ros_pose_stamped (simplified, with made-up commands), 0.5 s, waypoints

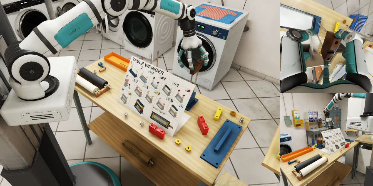R 755 257 294, 24 -26 -93, 5 -96 28, 102, tips 0 -63 147, 50 -18 150, 36 50 147, -32 42 149, -59 -19 147. Base. Camera 359 -593 879, 9 74 -67, 99 -13 -1
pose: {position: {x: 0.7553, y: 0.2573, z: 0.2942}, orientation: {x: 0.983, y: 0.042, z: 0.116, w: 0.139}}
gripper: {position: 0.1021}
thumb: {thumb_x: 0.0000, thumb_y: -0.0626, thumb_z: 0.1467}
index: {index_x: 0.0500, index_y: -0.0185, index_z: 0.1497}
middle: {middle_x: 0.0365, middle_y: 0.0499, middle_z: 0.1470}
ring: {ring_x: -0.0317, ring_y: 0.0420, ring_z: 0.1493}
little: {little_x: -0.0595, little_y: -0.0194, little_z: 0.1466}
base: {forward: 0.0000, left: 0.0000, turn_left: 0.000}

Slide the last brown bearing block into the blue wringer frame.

pose: {position: {x: 0.7562, y: 0.2572, z: 0.2351}, orientation: {x: 0.983, y: 0.042, z: 0.116, w: 0.139}}
gripper: {position: 0.0873}
thumb: {thumb_x: 0.0000, thumb_y: -0.0621, thumb_z: 0.1468}
index: {index_x: 0.0410, index_y: -0.0133, index_z: 0.1487}
middle: {middle_x: 0.0359, middle_y: 0.0495, middle_z: 0.1469}
ring: {ring_x: -0.0245, ring_y: 0.0356, ring_z: 0.1482}
little: {little_x: -0.0598, little_y: -0.0194, little_z: 0.1466}
base: {forward: 0.0000, left: 0.0001, turn_left: 0.000}
